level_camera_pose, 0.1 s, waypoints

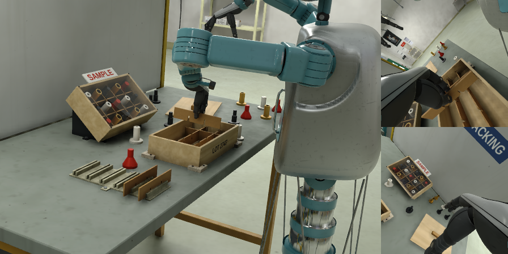R 140 280 2028, 0 100 0, -95 0 31, 96, tips 15 -12 123, 21 106 124, 4 106 125. L 63 497 1712, -5 100 7, -36 5 -93, 0, tips 15 -40 124, 24 -53 125, 7 -54 125. Base. Camera 628, 2 30 95, 100 -8 0
R535570757500600500405500531096t500500500i500500500m500500500 L516624678495600507464505407000t500500500i500500500m500500500 B500500500

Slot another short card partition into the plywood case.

L520625684496600509455506411000t502481493i498509496m499510495
